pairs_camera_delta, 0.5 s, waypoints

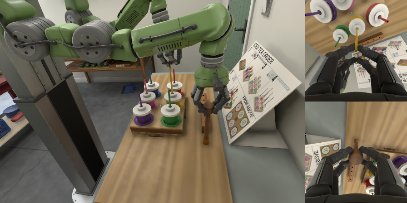R 183 20 549, 13 82 55, -99 9 10, 16, tips 19 -16 146, 18 15 147, -18 18 146, -18 -18 146. L 79 -157 657, 31 87 39, 63 -49 60, 3, tips 18 9 147, 18 -10 147, -18 -5 147, -18 8 147. Base. Camera 524, -12 -82 -55

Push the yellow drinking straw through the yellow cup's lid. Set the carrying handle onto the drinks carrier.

R: position x=+0 y=-1 z=+0 rotation rx=+0.5 ry=+0.4 rz=+0.4 grip=-14 thumb thumb_x=+0 thumb_y=+1 thumb_z=+0 index index_x=+0 index_y=-4 index_z=-1 middle middle_x=+0 middle_y=-4 middle_z=-1 ring ring_x=+0 ring_y=+4 ring_z=-1 | L: position x=+10 y=+51 z=+37 rotation rx=-0.1 ry=+0.0 rz=-0.1 grip=-3 thumb thumb_x=+0 thumb_y=-4 thumb_z=-1 index index_x=+0 index_y=+5 index_z=-3 middle middle_x=+0 middle_y=+4 middle_z=-2 ring ring_x=+0 ring_y=-4 ring_z=-2 | base forward=+0 left=+0 turn_left=+0.0
